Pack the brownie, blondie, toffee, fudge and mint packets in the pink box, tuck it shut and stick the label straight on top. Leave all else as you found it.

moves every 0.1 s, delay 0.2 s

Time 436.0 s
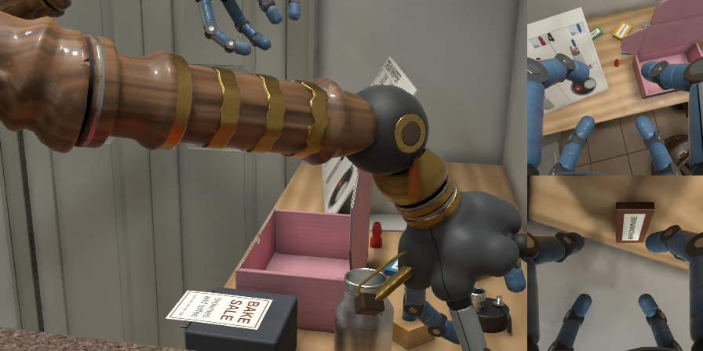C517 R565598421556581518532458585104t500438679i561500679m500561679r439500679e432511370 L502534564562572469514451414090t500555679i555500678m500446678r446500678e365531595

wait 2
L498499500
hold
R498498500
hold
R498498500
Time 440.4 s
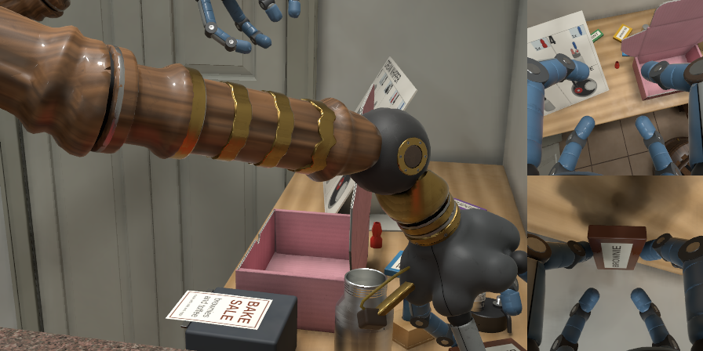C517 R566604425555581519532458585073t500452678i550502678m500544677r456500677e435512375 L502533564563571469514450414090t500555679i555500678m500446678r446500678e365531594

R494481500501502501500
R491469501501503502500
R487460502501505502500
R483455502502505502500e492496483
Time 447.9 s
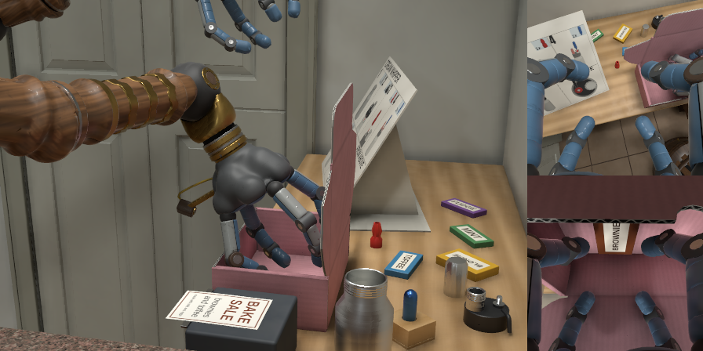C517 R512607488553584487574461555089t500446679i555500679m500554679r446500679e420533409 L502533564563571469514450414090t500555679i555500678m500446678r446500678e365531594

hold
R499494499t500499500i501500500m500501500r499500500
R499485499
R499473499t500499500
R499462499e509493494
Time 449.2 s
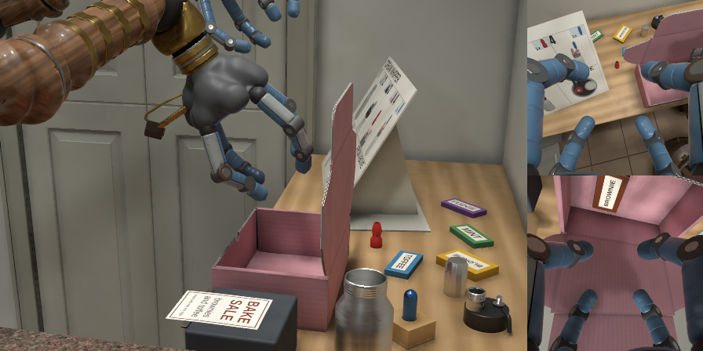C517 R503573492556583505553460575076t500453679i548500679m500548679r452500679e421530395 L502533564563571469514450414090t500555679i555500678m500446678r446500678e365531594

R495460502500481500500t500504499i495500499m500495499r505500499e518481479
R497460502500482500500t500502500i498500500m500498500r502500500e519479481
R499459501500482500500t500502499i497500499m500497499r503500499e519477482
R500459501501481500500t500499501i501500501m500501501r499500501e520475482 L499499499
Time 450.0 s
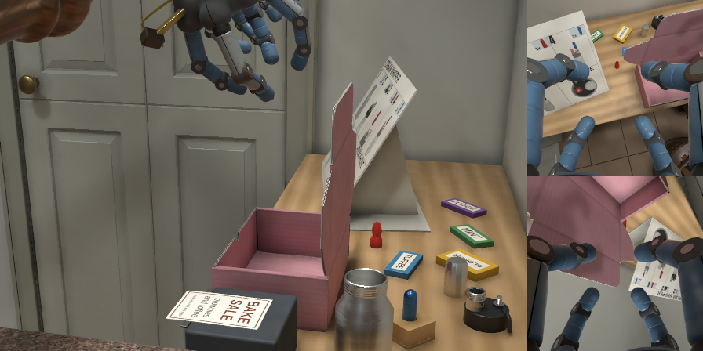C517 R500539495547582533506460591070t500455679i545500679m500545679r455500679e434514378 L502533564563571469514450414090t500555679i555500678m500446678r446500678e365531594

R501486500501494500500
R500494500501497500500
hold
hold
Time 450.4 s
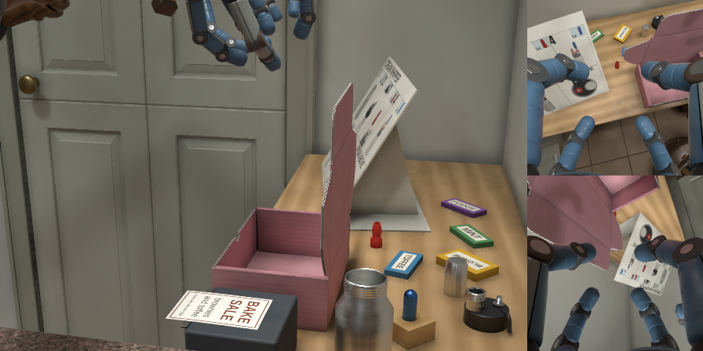C517 R501530496542582539494459591070t500455679i545500679m500545679r455500679e439507375 L502533564563571469514450414090t500555679i555500678m500446678r446500678e365531594

hold
B501501500
B505503500
B511507500
L500500501499500500500 B518511500
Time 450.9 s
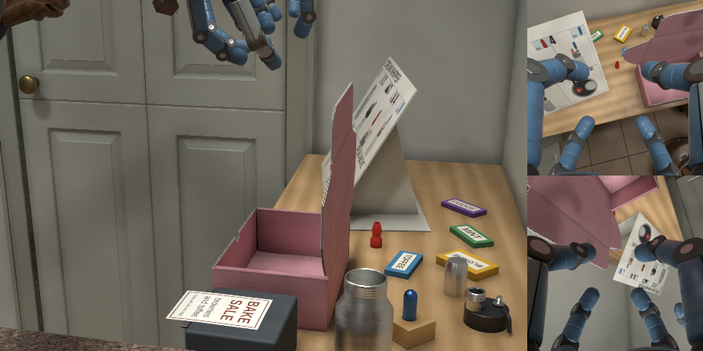C517 R501530496542582540493459591070t500455679i545500679m500545679r455500679e439507375 L502532564563571469514450414090t500555679i555500678m500446678r446500678e365531594

L501501502 B524514500
B528517500
B533520500
B537522500
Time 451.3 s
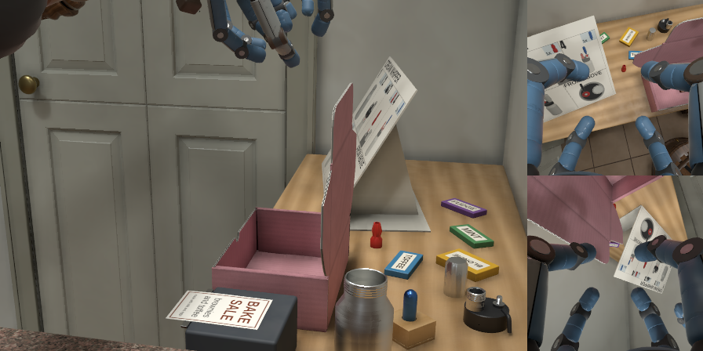C517 R509530502542582540493459591070t500455679i545500679m500545679r455500679e446507380 L510533571563571468514450415090t500555679i555500678m500446678r446500678e372531600

B540524500
B542526500
B545527500
B547528500
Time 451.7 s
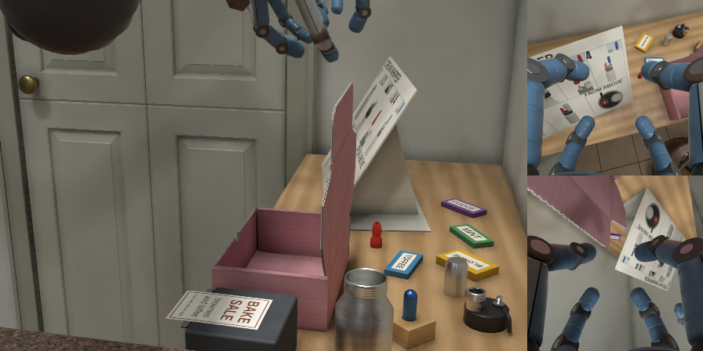C517 R522530513542582540493459591070t500455679i545500679m500545679r455500679e460507392 L523533581563571468514450415090t500555679i555500678m500446678r446500678e386531611

B547528500
B547528500
B546528500
B544527500
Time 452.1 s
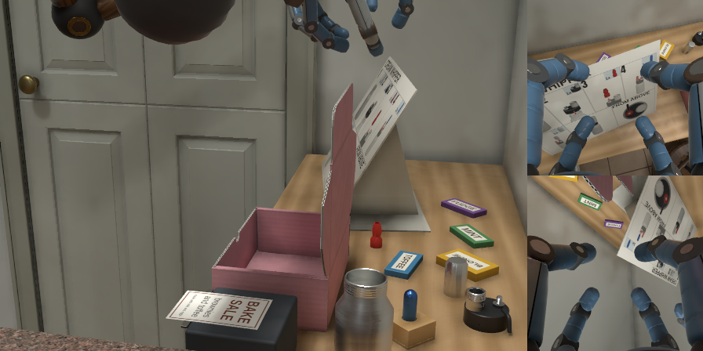C517 R543531530542582540493459591070t500455679i545500679m500545679r455500679e478507407 L544533599563571468514450415090t500555679i555500678m500446678r446500678e404531627

B541525500
B538523500
B535521500
B531518500
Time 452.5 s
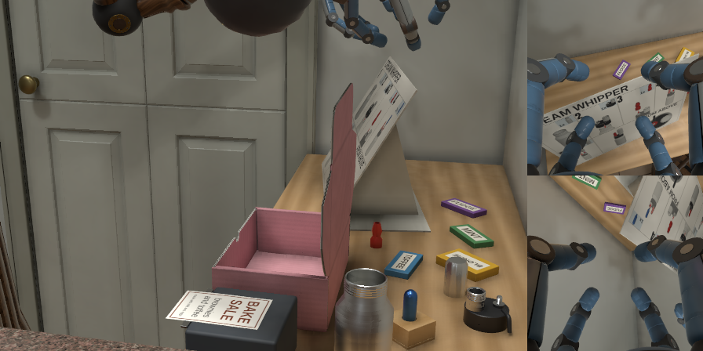C517 R560531545542582540493459591070t500455679i545500679m500545679r455500679e496507422 L561533613563571468514450415090t500555679i555500678m500446678r446500678e422531641

B525515500
B520512500
B514509500
B508505500
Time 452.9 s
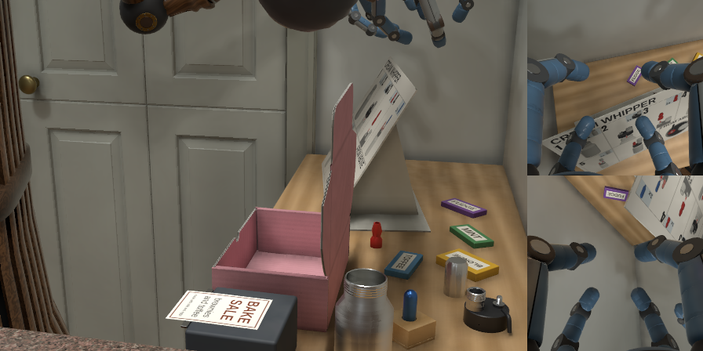C517 R571531554541582540493459591070t500455679i545500679m500545679r455500679e508507432 L572533623563571468514450415090t500555679i555500678m500446678r446500678e434531652

hold
hold
hold
L500500499
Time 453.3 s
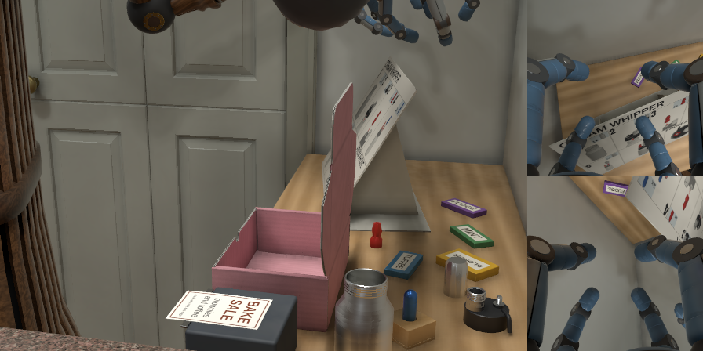C517 R574530557542582540493459591070t500455679i545500679m500545679r455500679e512507435 L574533625563571468514450415090t500555679i555500678m500446678r446500678e437531655

hold
hold
hold
hold
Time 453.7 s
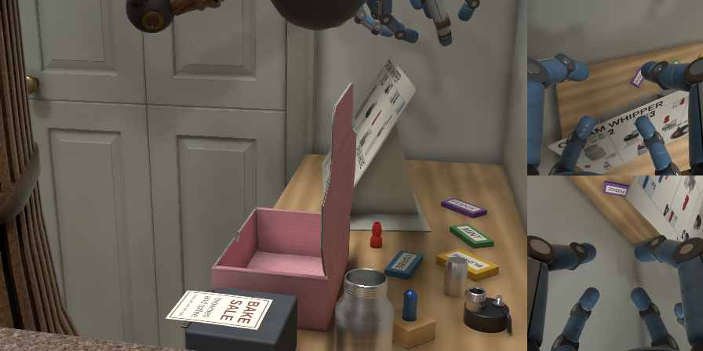C517 R574531556542582540493459591070t500455679i545500679m500545679r455500679e512507435 L575533625563571468514450415090t500555679i555500678m500446678r446500678e438531655

hold
hold
R501506493500501502500t500497500i503500500m500503500r497500500
R504514486499502505500t500493500i507500500m500507500r493500500
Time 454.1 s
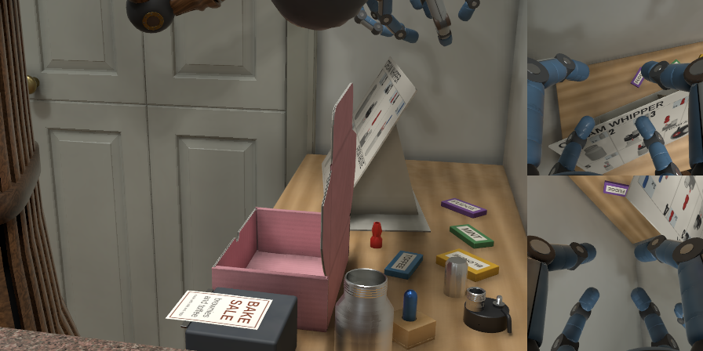C517 R574530556542582540493459591070t500455679i545500679m500545679r455500679e512507435 L574533625563571468514450415090t500555679i555500678m500446678r446500678e438531655

R507524479498504509500i506500500m500506500r494500500
R509532475498505512500
R510539474498506513500
R510543476498507513500
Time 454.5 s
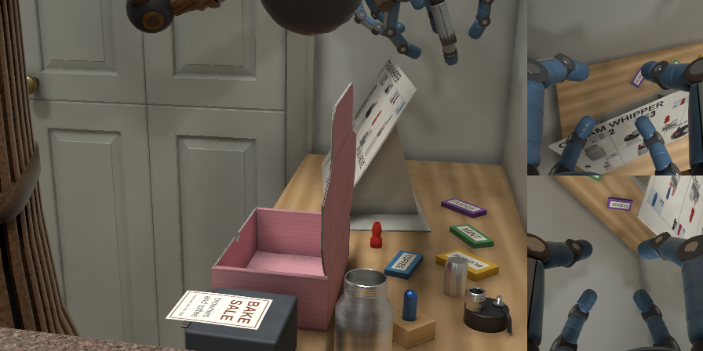C517 R576539550535586536501461592082t500449679i550500679m500550679r450500679e510508434 L575533625563571468514450415090t500555679i555500678m500446678r446500678e438531655

R509546482497508514500e500504507
R508548488497508514500e504503512
R508550494498508513500e505505518
R507551498498509512500e506506522
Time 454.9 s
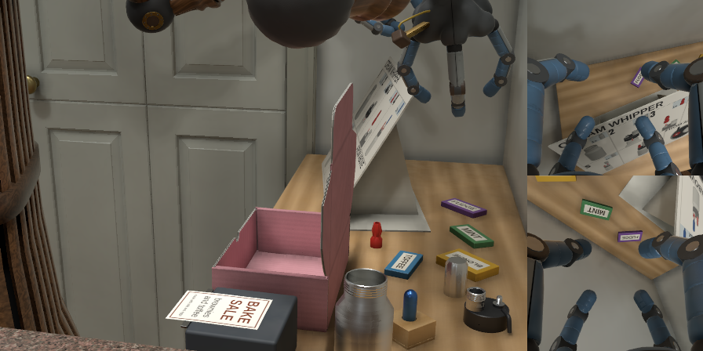C517 R580559540519593531519466592083t500448679i551500679m500551679r449500679e507511434 L574533625563571468514450415090t500555679i555500678m500446678r446500678e438531655

R506550501498509512500
R506550503498508511500
R507547503498508510500
R506542503499507509500
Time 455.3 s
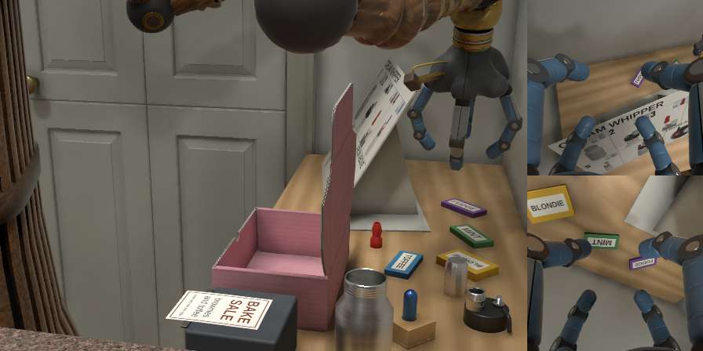C517 R583582540504596527537474589083t500448679i551500679m500551679r449500679e509514443 L575533625563571468514450415090t500555679i555500678m500446678r446500678e438531655

R504532502499505506500
R502521501499504504500e508497516
R501509500
hold
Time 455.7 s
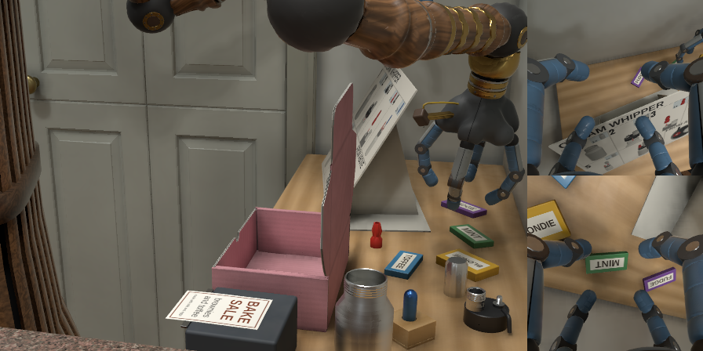C517 R586600541493597525548482586083t500448679i551500679m500551679r449500679e512515455 L575533625563571468514450415090t500555679i555500678m500446678r446500678e438531655

hold
hold
hold
R502506506t500503499i496500499m500496499r504500499
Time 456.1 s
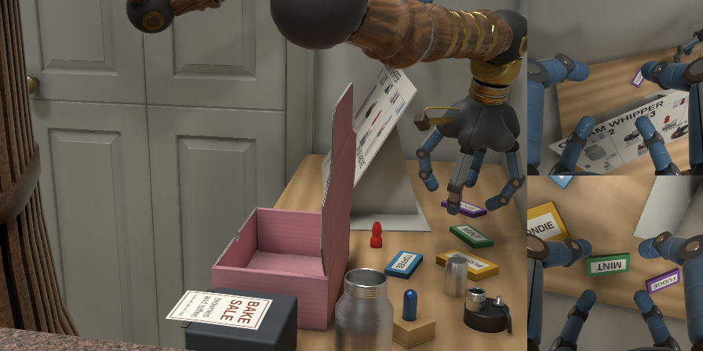C517 R586601541493597525549482585083t500448679i551500679m500551679r449500679e513515456 L574533625563571468514450415090t500555679i555500678m500446678r446500678e438531655

R504513513500501500500t500505499i493500498m500493498r507500498
R507519520500502500500t500502499i497500499m500497499r503500499
R509523523t500500501i501500500m500501500r499500500
R507525521500502499500t500499501m500503501r497500501
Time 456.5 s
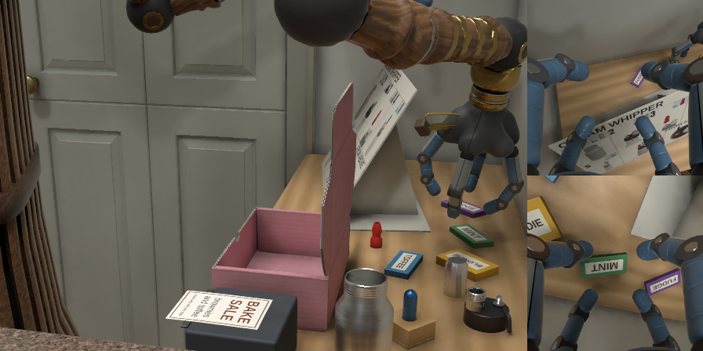C517 R588605545493597525550482585076t500452678i547500678m500547678r453500678e514514460 L575533625563571468514450415090t500555679i555500678m500446678r446500678e438531655

R505523515
R502518507
R500512500t500503499i498500500m500498500r502500500
R500506497t500509500i493500501m500492500r508500500
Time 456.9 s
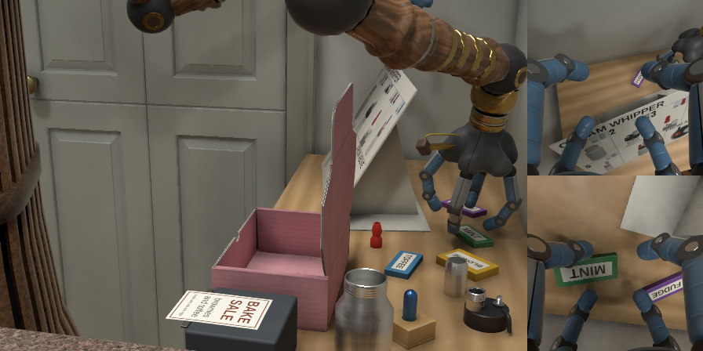C517 R591616554493597525552483584078t500451679i549500678m500549679r451500679e518513474 L575533625563571468514450415090t500555679i555500678m500446678r446500678e438531655

R500502497t500512500i489500501m500488500r512500500
R500501497t500511500i489500500m500488500r511500500
R499500497t500502499i495500498m500496499r504500499
R499500497t500502499i496500498m500497498r505499498
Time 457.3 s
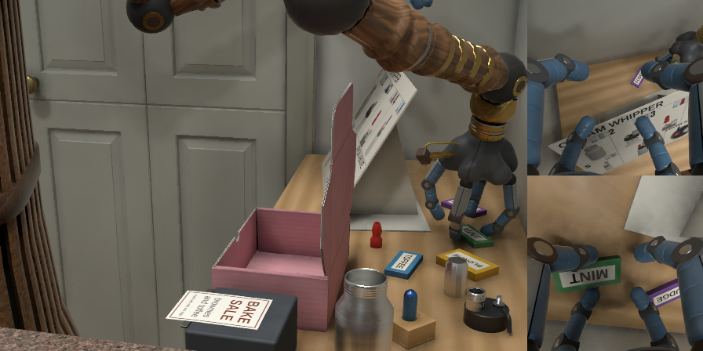C517 R591619553494597525552482583061t500461679i542500679m500541679r459500679e517513477 L574533625563571468514450415090t500555679i555500678m500446678r446500678e438531655

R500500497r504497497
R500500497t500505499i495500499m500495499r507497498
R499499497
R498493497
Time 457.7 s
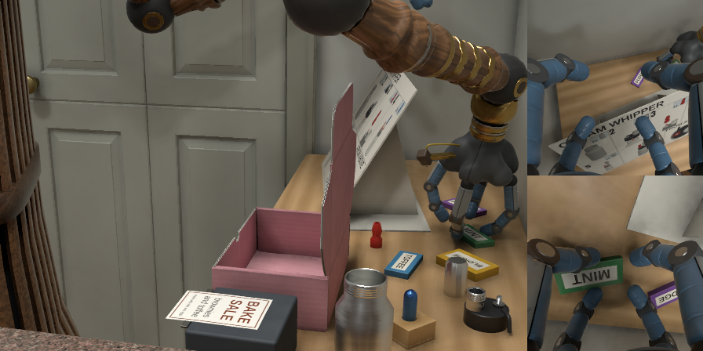C517 R591619552494597525552482583055t500462678i536500677m500536677r461502678e517513476 L574533625563571468514450415090t500555679i555500678m500446678r446500678e438531655

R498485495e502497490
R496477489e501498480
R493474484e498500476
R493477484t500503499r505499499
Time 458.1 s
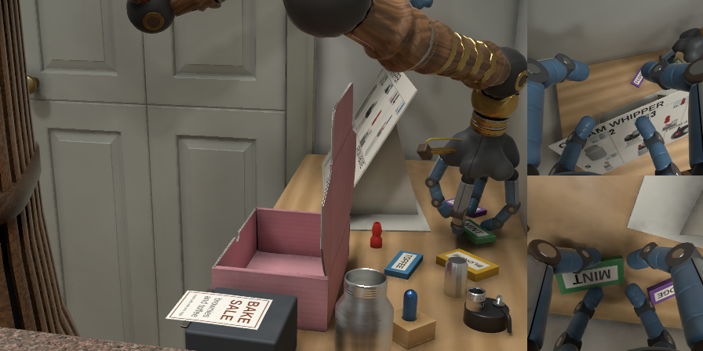C517 R591615551494597525552482583050t500463679i533500677m500532677r461502678e517513473 L575533625563571468514450415090t500555679i555500678m500446678r446500678e438531655

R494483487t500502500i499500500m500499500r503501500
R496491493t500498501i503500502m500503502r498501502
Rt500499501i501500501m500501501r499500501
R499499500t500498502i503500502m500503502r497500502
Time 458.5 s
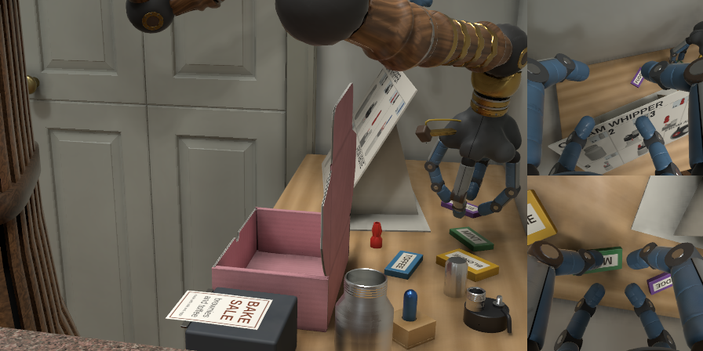C517 R589606545495597525552481583045t500467677i532500677m500532677r468500677e515514462 L574533625563571468514450415090t500555679i555500678m500446678r446500678e437531655

R499499499500500500500t500497501i503500501m500503501r497500501
R497496498t500492501i509500501m500509501r491500501
R494491497500500501500t500487500i513500500m500513500r487500500
R491485496499500502500t500486500i515500500m500515500r485500500
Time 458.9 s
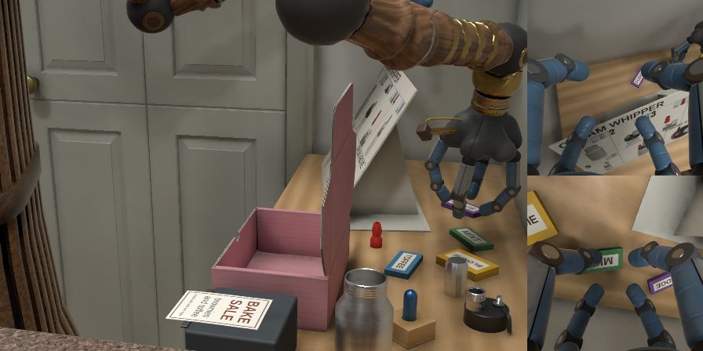C517 R589606545494597525552482583052t500464679i536500679m500535679r465500679e515514462 L575533625563571468514450415090t500555679i555500678m500446678r446500678e438531655

R489481495499501502500
R491485492m500506500r494500500
R496493488500501501500
R499501489501501500500
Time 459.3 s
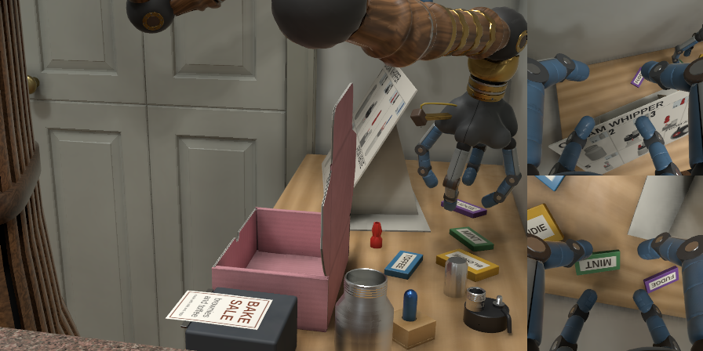C517 R585600543493597524553483583081t500449679i550500679m500550679r450500679e513515458 L575533625563571468514450415090t500555679i555500678m500446678r446500678e438531655

R500507492501501498500
R499506496
hold
R499500499
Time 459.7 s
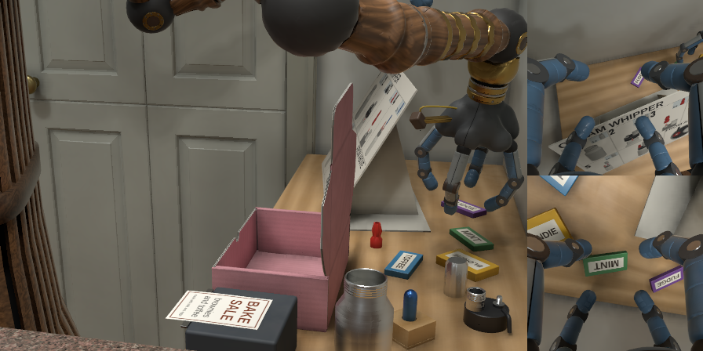C517 R585601539494597525554482582083t500449679i552500679m500551679r449500679e511516454 L575533625563571468514450415090t500555679i555500678m500446678r446500678e438531655

hold
R499499499
hold
R500501501t500502500i499500500m500499500r501500500
R502507506501499500500t500505499i494500499m500494499r506500499
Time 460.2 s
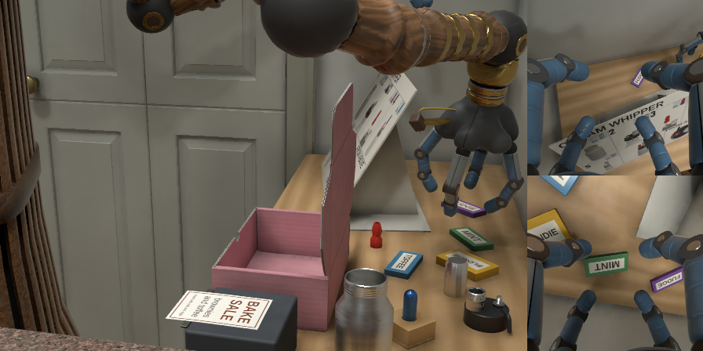C517 R585601539494597525554482582083t500449679i552500679m500551679r449500679e510517454 L575533625563571468514450415090t500555679i555500678m500446678r446500678e438531655

R505513512t500501500i499500500m500499500r501500500
R508520518500499500500i499500500m500499500r501500500
R509524521t500499500
R507525517500499499500
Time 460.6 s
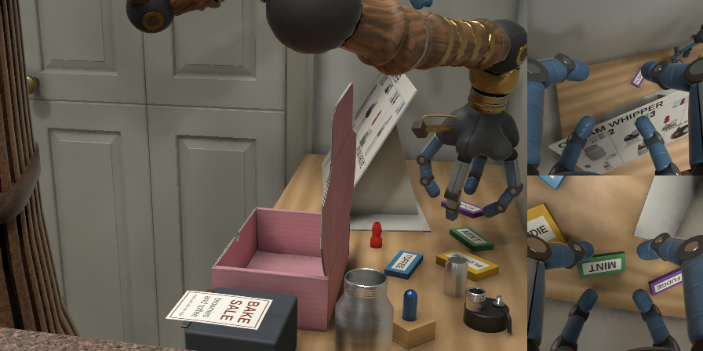C517 R587606543493596526553482583077t500451679i549500678m500548679r451500679e512516458 L574533625563571468514450415090t500555679i555500678m500446678r446500678e438531655

R504522511
R501517505e505496517
R499511500t500504500i497500500m500496500r504500500
R499504497t500509500i491500500m500491500r510500500
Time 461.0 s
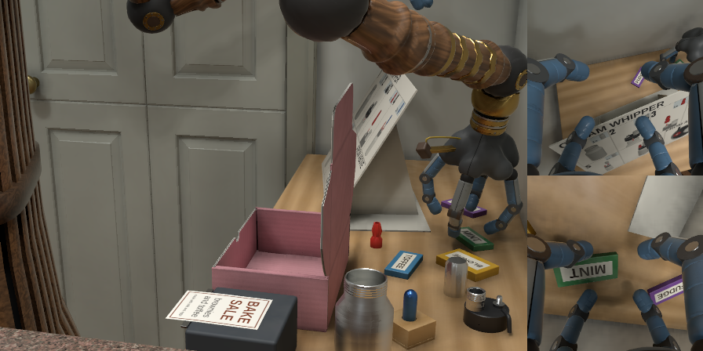C517 R590617550493597525552482583079t500451679i549500679m500549679r451500679e516514471 L575533625563571468514450415090t500555679i555500678m500446678r446500678e438531655

R500501496t500512500i489500500m500488500r512500500
R500500496t500510500i488500500m500489500r511500500
R499500497t500503499i496500499m500496499r505500499
R499500497t500502498i497500498m500497498r505499497
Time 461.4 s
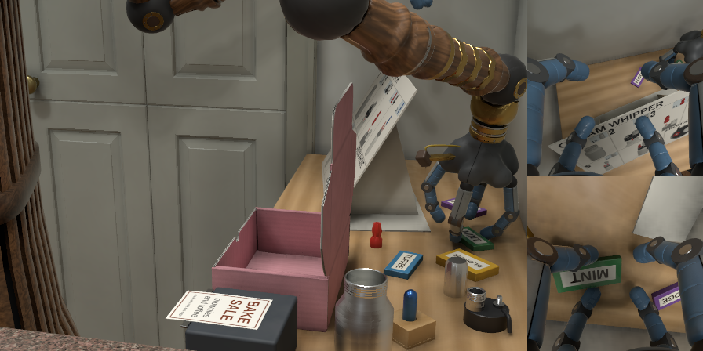C517 R590619550494597525552482583060t500460679i541500679m500540679r460500679e516514473 L574533625563571468514450415090t500555679i555500678m500446678r446500678e438531655

R499500497r505497497
Rt500506499i495500499m500495499r508497498
R499497497r507497499
R499491497
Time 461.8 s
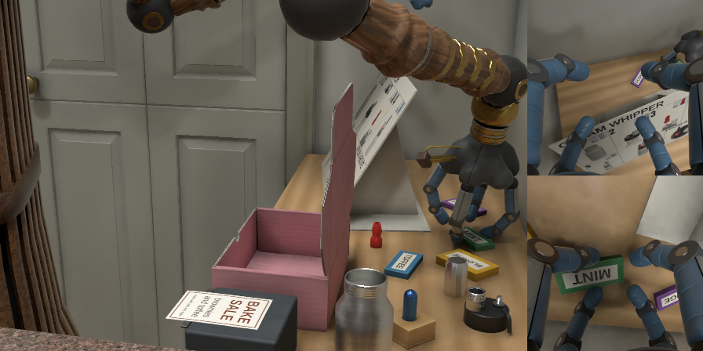C517 R590619549494597525552482583055t500461678i537500677m500536677r462502678e516514472 L575533625563571468514450415090t500555679i555500678m500446678r446500678e438531655

R497484495
R494477489
R493474484r507495498
R493478484
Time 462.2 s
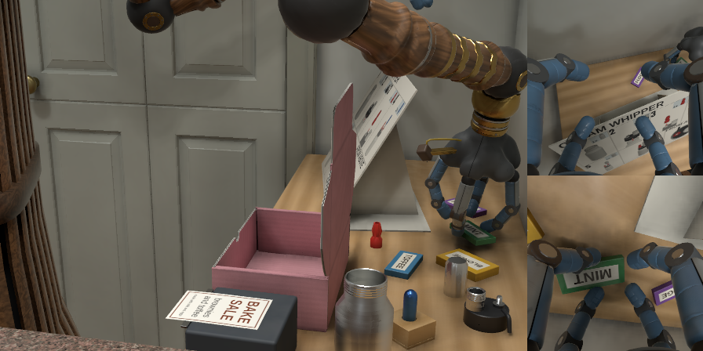C517 R590616548494597525552482583050t500463679i533500677m500532677r462503679e516514469 L575533625563571468514450415090t500555679i555500678m500446678r446500678e438531655

R494484488
R496492494
hold
hold
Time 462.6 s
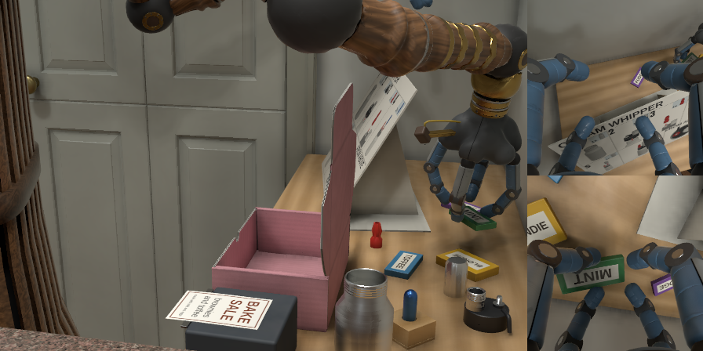C517 R588606542494597525552481583050t500463679i532500677m500532677r463503679e512516459 L574533625563571468514450415090t500555679i555500678m500446678r446500678e437531655

Rr506494497
R499496499500501500500
R500487499501504500500e503496497
R501476499502507500500e504495492
